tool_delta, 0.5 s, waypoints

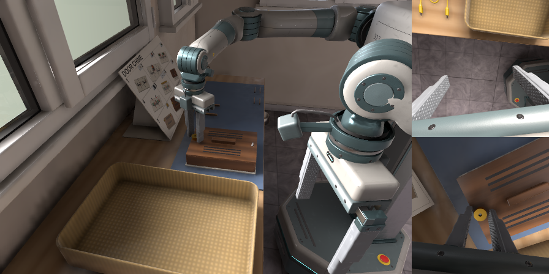R -38 522 707, 0 100 0, 73 0 -68, 33. L 185 377 258, 0 100 0, -6 0 100, 128. Base. Camera 1351, 0 60 80, 100 0 0

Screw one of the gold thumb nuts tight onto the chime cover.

R500500500500500506467 L500500500 B500500500
